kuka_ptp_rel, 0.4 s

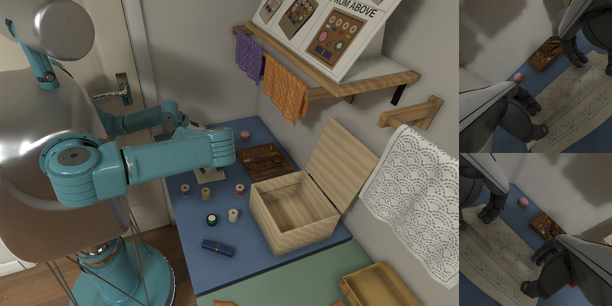R joints 92 7 -120 97 -138 74 -58, 481 -10 25, -1 3 -100, 98 -19 -1, 44, tips 15 18 124, 21 76 125, 4 76 125. L joints 25 17 -28 106 12 -76 20, 509 136 23, 0 -2 -100, -98 22 0, 29, tips 15 -25 124, 21 -68 125, 4 -69 126. Torso joints 277. Base. Camera 119 -704 807, 41 63 -67, 85 -53 2

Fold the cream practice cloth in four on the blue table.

R: PTP_REL {A1 -0.21, A2 -0.07, A3 -0.12, A4 -0.11, A5 -0.19, A6 -0.04, A7 0.13}
R: GRIP(43.9)
L: PTP_REL {A1 -0.09, A2 -0.10, A3 -0.11, A4 -0.37, A5 -0.17, A6 0.41, A7 0.02}
L: GRIP(28.8)
